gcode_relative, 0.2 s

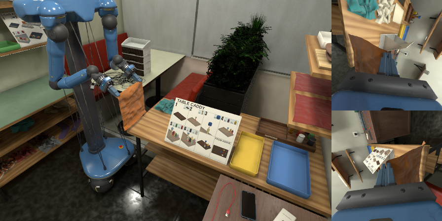R 433 -156 283, 84 2 -55, -55 -2 -84, 2. L 428 88 282, 84 1 -55, 55 1 84, 2. Base. Camera 1235 -959 915, -40 72 -56, 87 50 2

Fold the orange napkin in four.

T1 G91 G1 X-12.1 Y-0.7 Z-21.1 A-0.1 B5.7 C0.0 S0.0
T2 G91 G1 X-11.8 Y-0.4 Z-20.9 A-0.2 B5.8 C0.0 S0.0
M100 (base) -0.3 0.0 0.0
